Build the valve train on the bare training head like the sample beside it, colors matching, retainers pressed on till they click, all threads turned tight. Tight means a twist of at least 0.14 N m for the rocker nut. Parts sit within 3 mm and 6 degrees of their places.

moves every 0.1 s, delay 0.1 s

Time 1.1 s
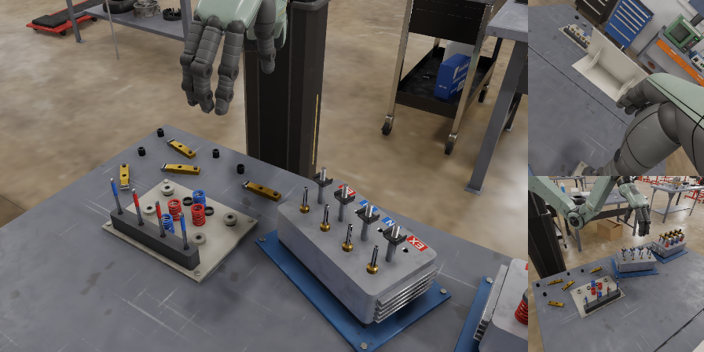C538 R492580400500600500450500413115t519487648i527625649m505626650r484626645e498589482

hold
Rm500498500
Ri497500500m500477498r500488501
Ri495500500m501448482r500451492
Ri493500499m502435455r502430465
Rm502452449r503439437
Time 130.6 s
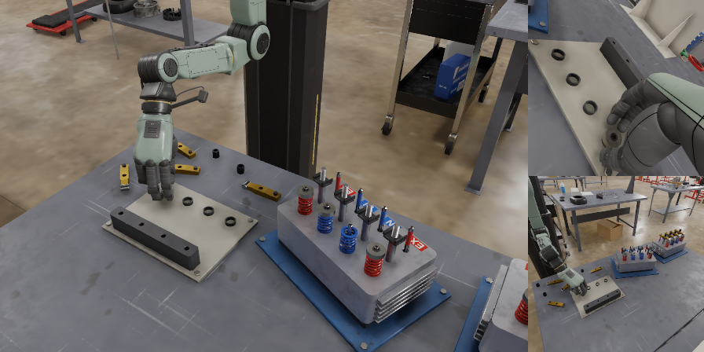C538 R443673458500600499492499400034t519530649i531583650m508583650r487548580e488627560

Rt500505500i500493500m500495500
Rt500505500i500493500m500495500
Rt500499500i500498499m500498500
Rt501505498i499497498m500499499r500500499
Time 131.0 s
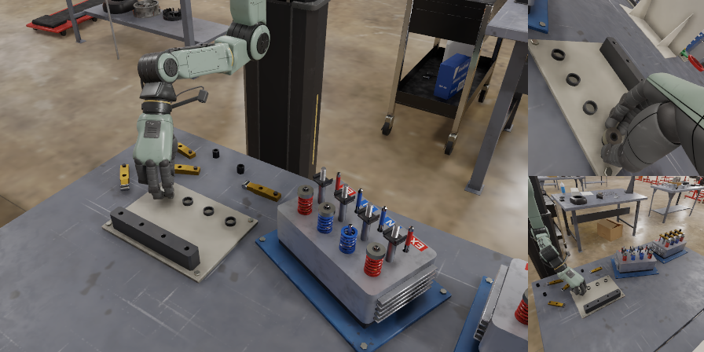C538 R443673458500600499492499400023t519534649i531575651m508577650r487548580e488627560

Rt501511497i499496498m499497498r500500497
Rt502515496i499494498m499496498r500500496
hold
R500495500i499493498m500495498r500500496
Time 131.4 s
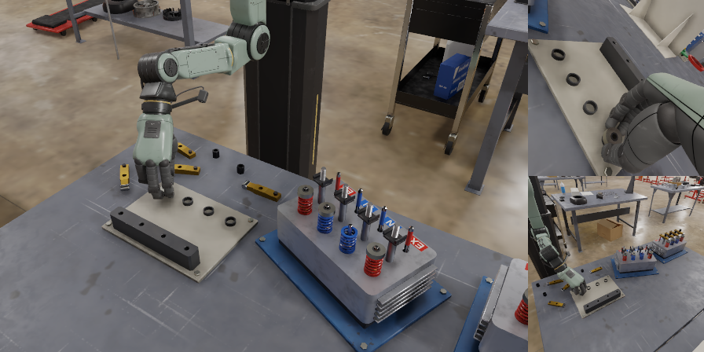C538 R443673458500600499492499400021t519536648i531575650m508577649r487548577e488627560

R501487500t501512497
R504477497r500500497
R509467493r500501497
R517462488500499500500
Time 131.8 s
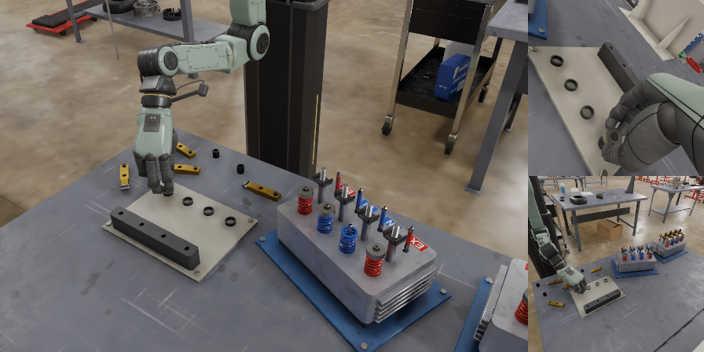C538 R444667458500600499492499400020t519536648i531575650m508577649r487548573e487627560

R525464482r500501497
R531469477501498500500
R535474475r500501498
R537478474500498500500
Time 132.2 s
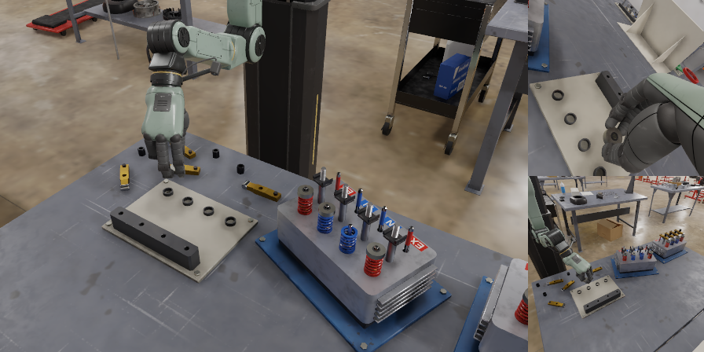C538 R455652450499600500494500400020t519536648i531575650m508577649r487549570e485627553

R538481473499497499500r500502498
R539484472500497499500
R539486472500498499500
R540488471499498499500
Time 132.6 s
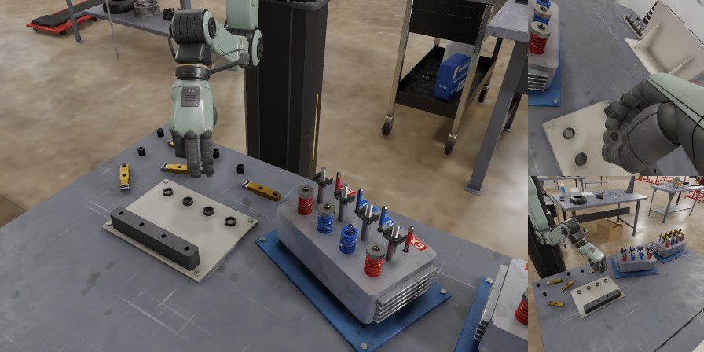C538 R471643438499600500497500400020t519536648i531575650m508577649r487551568e484625543

R540490471499498500500
R540490471500498500500
R540491472500497499500
R540492471499497499500
